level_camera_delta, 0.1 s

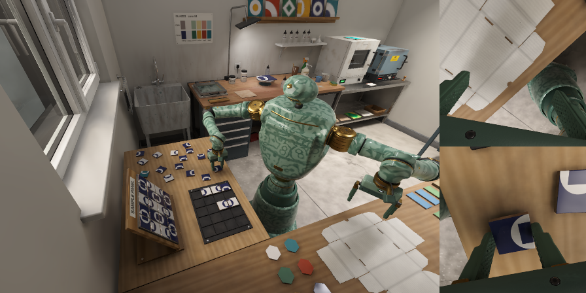R 2 820 903, 0 100 0, -92 0 -40, 49. L 579 618 474, 0 100 0, -77 0 64, 110. Base. Camera 847, 1 59 81, 100 -2 0

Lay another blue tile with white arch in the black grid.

R505479471500501500490 L500500500 B500500500
